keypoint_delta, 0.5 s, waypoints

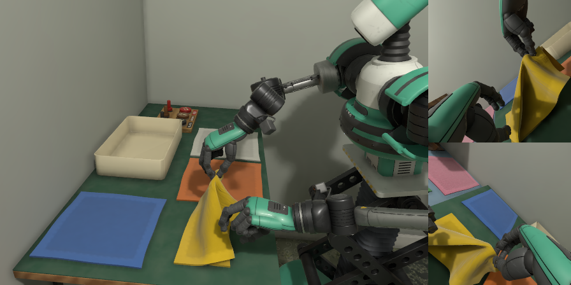R 27 424 695, -2 100 1, -100 -2 -8, 0, tips 16 43 122, 22 59 126, 5 58 125, -10 43 56, -22 42 51. L 68 478 546, -57 82 12, 80 58 -18, 36, tips 15 -22 124, 24 -72 125, 6 -73 125, -10 -40 66, -21 -39 60. Base. Camera 557, 2 44 90, 100 -4 0

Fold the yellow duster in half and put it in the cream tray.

R500500500t503524487i498482493m500487493r500500500l501499500 L521546509464484511471462509t500502500i500498500m500499500r500500500l500500500 B500500500
